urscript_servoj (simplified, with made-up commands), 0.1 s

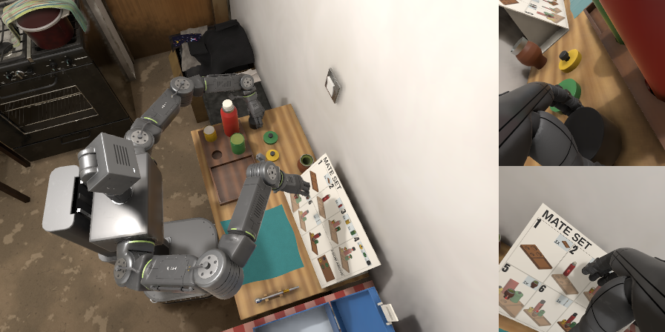R joints 124 18 -110 92 -94 69 -105, 568 -13 315, 0 0 -100, 100 0 0, 81, tips 13 -10 103, 18 89 104, 3 90 105, -11 90 102, -24 88 86. L joints 66 64 -83 53 130 -69 -93, 511 471 30, 0 0 -100, -40 92 0, 62, tips 13 -2 105, 20 -76 105, 5 -77 105, -8 -33 55, -18 -33 50. Torso joints 679. Base. Camera 417 -397 1300, 3 44 -90, 99 -14 -4
right: servoj([2.1604, 0.3227, -1.9215, 1.6040, -1.6416, 1.2050, -1.8376])
right: rq_move(0)
right: set_thumb([0.013, -0.010, 0.103])
right: set_index([0.018, 0.089, 0.104])
right: set_middle([0.003, 0.090, 0.105])
right: set_ring([-0.011, 0.090, 0.102])
right: set_little([-0.024, 0.088, 0.086])
left: servoj([1.1542, 1.1232, -1.4511, 0.9193, 2.2669, -1.2052, -1.6179])
left: rq_move(60)
left: set_thumb([0.013, -0.002, 0.105])
left: set_index([0.020, -0.076, 0.105])
left: set_middle([0.005, -0.077, 0.105])
left: set_ring([-0.008, -0.033, 0.055])
left: set_little([-0.018, -0.033, 0.050])
set_torso([0.679])
set_base([0.000, 0.000, 0.0000])

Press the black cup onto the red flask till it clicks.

left: servoj([1.1446, 1.1170, -1.4489, 0.9097, 2.2695, -1.2000, -1.6275])
left: rq_move(91)
left: set_thumb([0.013, -0.007, 0.105])
left: set_index([0.020, -0.070, 0.105])
left: set_middle([0.005, -0.072, 0.105])
left: set_ring([-0.008, -0.034, 0.055])
